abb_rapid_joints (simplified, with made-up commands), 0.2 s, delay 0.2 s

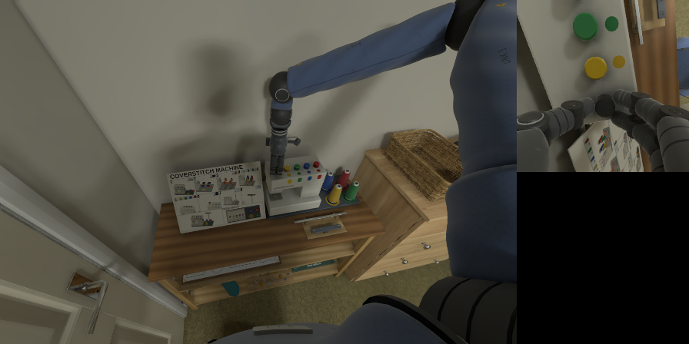R joints 113 38 -127 110 -63 9 -3, 725 -235 276, 0 0 -100, -95 31 0, 21, tips 0 -22 176, 15 21 177, -15 22 177. Torso joints 819. Base. Camera 137 -24 877, 68 -15 -71, -22 -98 0
MoveAbsJ [112.9,37.5,-127.4,110.2,-62.5,9.2,-3.2], v10, fine, tool0;
g_MoveTo 21.1;
Set_thumb [0.0,-21.9,175.5];
Set_index [15.2,21.2,177.2];
Set_middle [-15.2,22.1,177.2];
Set_torso [819.3];
Set_base [0.0,0.0,0.0];

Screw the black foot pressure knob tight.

MoveAbsJ [116.0,35.5,-132.2,110.8,-58.3,10.5,-45.7], v100, fine, tool0;
g_MoveTo 20.8;
Set_thumb [0.0,-22.4,175.6];
Set_index [15.2,21.5,177.8];
Set_middle [-15.2,22.1,178.0];
Set_torso [818.3];
